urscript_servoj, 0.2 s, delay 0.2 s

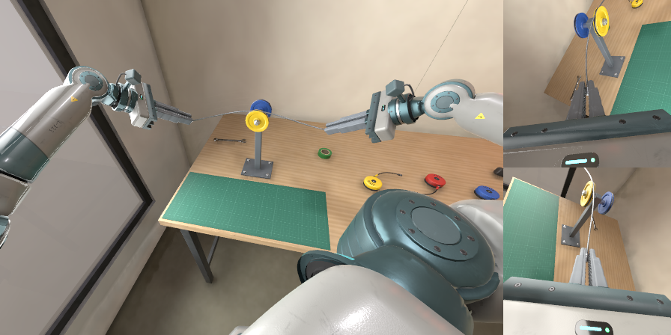R joints 91 134 -82 133 -76 44 -40, 336 -589 283, 79 8 -60, 39 -83 40, 7. L joints 82 -5 -65 58 -80 63 -67, 684 -292 284, -4 -80 -60, -86 33 -38, 7. Torso joints 685. Camera 115 -59 613, 54 -49 -69, -67 -74 0
servoj([1.5891, 2.3427, -1.4321, 2.3175, -1.3342, 0.7713, -0.6983]) # right
rq_move(242) # right
servoj([1.4320, -0.0809, -1.1296, 1.0107, -1.3921, 1.1032, -1.1656]) # left
rq_move(242) # left
set_torso([0.685])

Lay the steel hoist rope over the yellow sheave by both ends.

servoj([1.6903, 2.3142, -1.6694, 2.2418, -1.2701, 0.6801, -0.9116]) # right
rq_move(255) # right
servoj([1.3528, -0.1592, -1.0926, 0.8130, -1.3006, 1.1591, -1.3256]) # left
rq_move(255) # left
